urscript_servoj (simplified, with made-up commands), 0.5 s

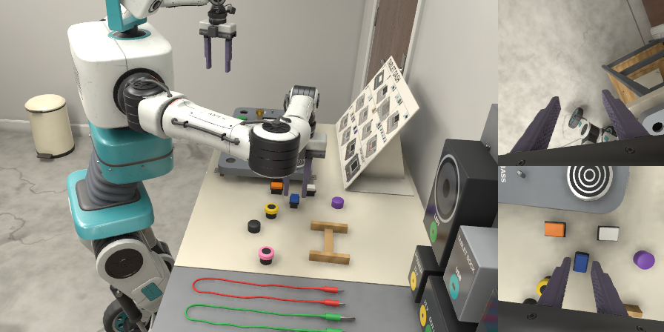R joints 91 63 -96 116 -91 85 -4, 402 -278 47, 0 0 -100, 85 -53 0, 35. L joints 119 68 -115 89 -79 92 -120, 460 439 145, 0 0 -100, 65 -76 0, 70. Torso joints 365. Base. Camera -120 -1121 720, 36 78 -52, 91 -41 2
right: servoj([1.5967, 1.0944, -1.6828, 2.0292, -1.5955, 1.4859, -0.0725])
right: rq_move(186)
left: servoj([2.0755, 1.1822, -2.0039, 1.5590, -1.3839, 1.6143, -2.0986])
left: rq_move(115)
set_torso([0.365])
set_base([0.000, 0.000, 0.0000])

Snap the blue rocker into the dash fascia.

right: servoj([1.5642, 1.0918, -1.6959, 2.0244, -1.6272, 1.4547, -0.0630])
